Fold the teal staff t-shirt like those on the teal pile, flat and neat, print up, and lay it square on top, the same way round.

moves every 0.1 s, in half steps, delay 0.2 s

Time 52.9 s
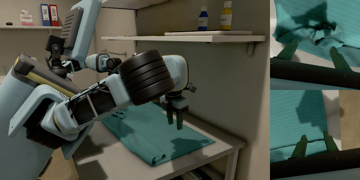C516 R538586423513599508550500413043e504521348 L465593522493600496557500418083e400540560

R488510489496500507500 L504502498502470501500
R488508489496500507500 L504502498502470501500
R488508489496500507500 L504500498501470498500
R488510489496500507500 L504500498501470498500e499490497
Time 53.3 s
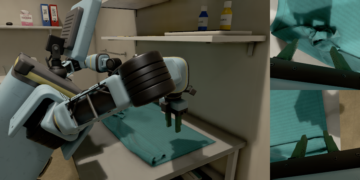C516 R536588421508600505550500413043e504521347 L465593522494600496573501431083e400540560

R487510490496500507500 L504500498503470499500
R488510489496500507500 L504500498503470499500
R488510489496500507500 L504502498501470498500
R487508490496500507500 L504502498501470498500
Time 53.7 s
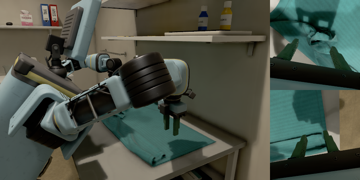C516 R533590419503600502550500413043e504522347 L466593521496600496587502450083e401538560

R489508491496500507500 L504500498503470499500
R490510490495500509500 L504500498503470499500
R489510487495500509500 L504500498501470498500
R488508489496500507500 L504502498501470498500e500488496
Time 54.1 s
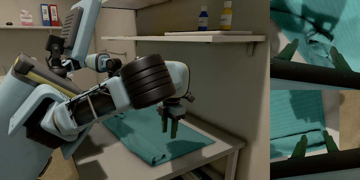C516 R531592417498600499550500413043e505523346 L467593521497600497596502472083e401538560

R488508489496500507500 L504502498502470501500
R488510489496500507500 L504500498502470501500
R488510489496500507500 L503500499501470498500
R488508489496500507500 L503502499501470498500
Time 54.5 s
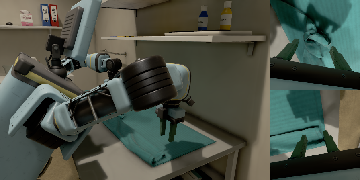C516 R528594414492600496550500413043e505523346 L468594520498600498600502494083e401536559

R487508490496500507500 L501502498501470498500
R489508491496500507500 L504500498503472499500
R492508491496500507500 L504500498503474499500
R493506492497500505500 L503500499500478500500
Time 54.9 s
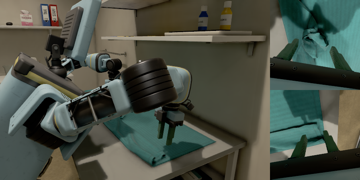C516 R526596412487599493550500413043e505524346 L468594520500600498598501518083e401535558

R492506493498500503500 L501500498500484500500
R493504496 L501500498501488498500
R495502497499500502500 L501500498501492498500
R498502499499500502500 L500500500500496500500
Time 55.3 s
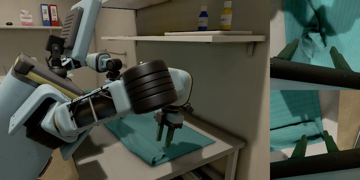C516 R524597410483598490550500413043e506525345 L469594520500600499594500534083e402535558

hold
hold
hold
R500500500500500500494 L500500500500502500460
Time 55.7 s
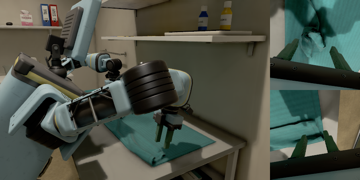C516 R523598409482598490550500413043e506525345 L469594519500600500593500538083e402534558

R499502502501500498500 L501500503500508500460
R500502504 L500500504500512500460
R499504506501500498500 L500500504500516500473
R498506508502500497500 L501500505500520500500e498496499
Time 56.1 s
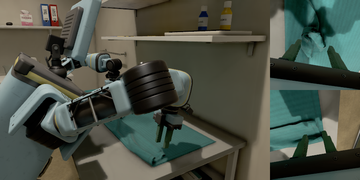C516 R523598410482598490550500413037e506525345 L469594520500600500594500535062e402535558

R498506508503500495500 L500500507502524501500
R500506507503500495500 L500500507502528501500
R499508509503500495500 L500502507500530500500
R498510508502500497500 L499504509500530500500
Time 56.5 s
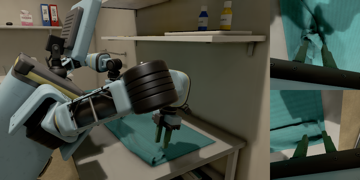C516 R523599411485598491550500413037e506525346 L469594521500600500598500521035e402534558

R498510508502500497500 L500504507500530500500
R498510508503500495500 L500504507500530500500
R499510506503500495500 L500504507500530500500
R499510506503500495500 L501504505500530500500
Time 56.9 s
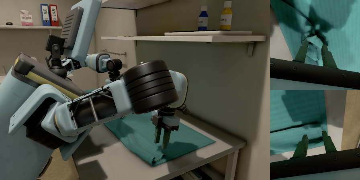C516 R523601413488599493550500413037e506525346 L469595522500600500600500498035e401536559

R499510506503500495500 L501504505500530500500
R500510504503500495500e502508497 L500504504500530500500e499500502
R500510504503500495500 L500506504500530500500
R501512503503500495500 L501506503500530500500
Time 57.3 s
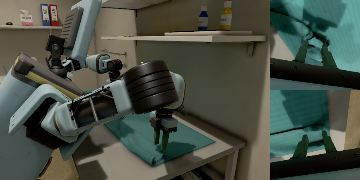C516 R522604415493600496550500413037e506526346 L469596524500600500596500472035e401538560

R501512503503500495500 L500508504502530501500
R501512503502500497500 L500508504502530501500
R502512501502500497500 L501508503500530500500
R500512500 L501508503500530500500
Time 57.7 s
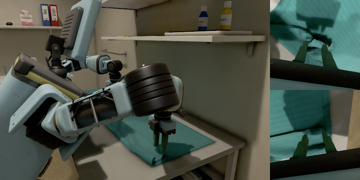C516 R522606415496600498550500413037e506527345 L469597525500600500588500453035e401539560

R500512500501500498500 L499510502500530500500
R500514500 L500510500500530500500
R500514500501500498500 L500512500500530500500e503502499
R500514500 L500520500500528500500
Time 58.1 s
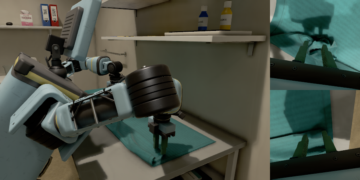C516 R523609415498600499550500413037e507527345 L469599525500600500575500434035e401541561

R500512500501500498500 L500526500500526500500
R500510500 L500532500500522500500
R500508500501500498500 L502532501500518500500
R500506500 L500528500500512500500
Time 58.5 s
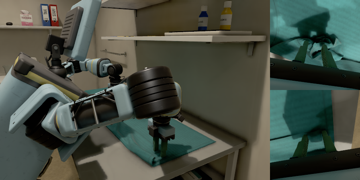C516 R523612415499600499550500413037e507528346 L469604525500600500557500418035e401544561

R500506500 L500520500500508500500
hold
L500504500500502500500
hold
